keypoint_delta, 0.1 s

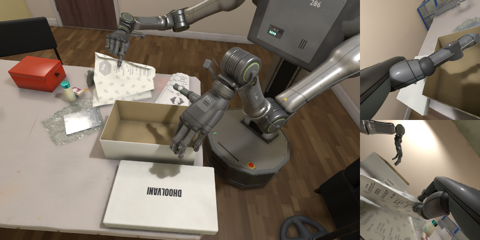R -243 525 807, -16 71 -69, 11 -68 -72, 0, tips 24 48 148, 25 68 152, 7 53 76, -12 51 67, -26 50 61. L 71 490 382, 0 100 0, 78 0 62, 82, tips 146 -24 50, 25 -124 148, 5 -124 149, -15 -125 145, -32 -83 130. Camera 1367, 5 74 67, 100 -7 0

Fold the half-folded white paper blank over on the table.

R503500466496516523496520520t500501500i501502501m500500499r500500500l500500500 L500500500504500503497500497t500500500l502500500
